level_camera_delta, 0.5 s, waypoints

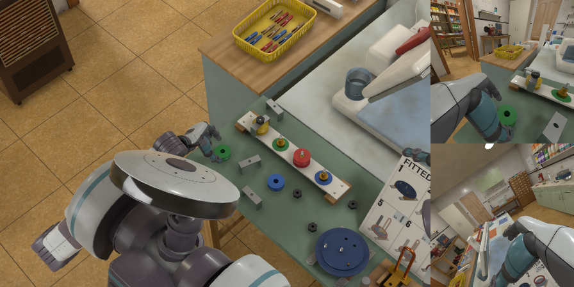R 428 1161 800, -27 47 84, 96 2 29, 119, tips 21 -14 152, 30 130 154, 6 130 155. L -103 1710 1200, 53 85 1, 2 0 -100, 47, tips 22 -12 153, 21 -105 155, 8 -54 93. Camera 2547, -5 81 58, 100 6 0

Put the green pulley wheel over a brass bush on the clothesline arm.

R500501499500500500500 L512518500499501500489t500492500i500509500m500500499
